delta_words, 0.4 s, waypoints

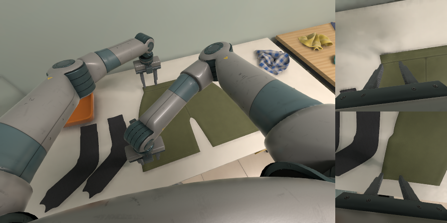R -76 658 164, 0 100 0, 94 0 33, 57. L -101 658 592, 0 100 0, 94 0 33, 56. Base. Head -10 58. Camera 1520, 0 85 53, 100 0 0

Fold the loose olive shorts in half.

R down 45 near 1 tipaway 0 close 1 L right 2 down 46 tipaway 0
